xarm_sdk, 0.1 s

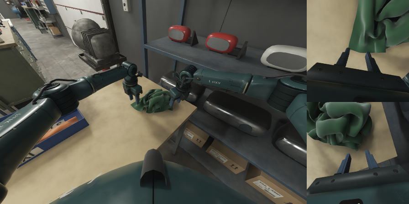R 558 -124 77, 16 12 -98, 53 -85 -1, 43. L 596 114 59, 0 0 -100, -67 -75 0, 47. Base. Head 0 45. Camera 110 0 528, 71 0 -71, 0 -100 0
right.set_servo_cartesian([558.0, -124.0, 76.9, -179.2, -11.3, 32.2])
right.set_gripper_position(334)
left.set_servo_cartesian([596.4, 114.5, 58.5, -180.0, -0.3, -41.7])
left.set_gripper_position(367)
base.move(0.0, 0.0, 0.0)
head.move(0.0, 45.0)

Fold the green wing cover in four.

right.set_servo_cartesian([555.9, -123.1, 69.9, -179.6, -16.2, 39.4])
right.set_gripper_position(322)
left.set_servo_cartesian([595.3, 114.6, 51.0, -180.0, -0.3, -43.7])
base.move(0.1, 0.0, 0.0)
